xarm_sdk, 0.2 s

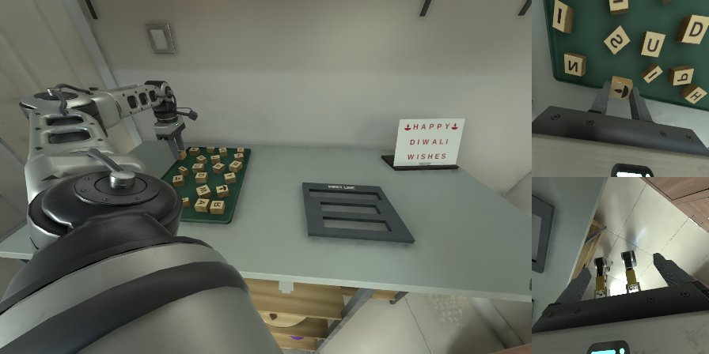R 386 -116 184, 0 0 -100, 0 -100 0, 110. L 200 737 65, 0 0 -100, -67 -74 0, 33. Base. Head 52 37. Camera 93 68 395, 49 63 -61, 79 -62 0
right.set_servo_cartesian([386.5, -115.8, 184.1, 180.0, 0.0, -0.2])
right.set_gripper_position(850)
left.set_servo_cartesian([199.6, 737.3, 65.2, -179.8, -0.1, -41.9])
left.set_gripper_position(254)
base.move(0.0, 0.0, 0.0)
head.move(51.9, 37.3)

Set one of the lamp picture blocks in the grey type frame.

right.set_servo_cartesian([386.5, -115.7, 184.1, 180.0, 0.0, -0.2])
left.set_servo_cartesian([211.4, 720.1, 75.3, -179.9, 0.0, -42.0])
left.set_gripper_position(153)
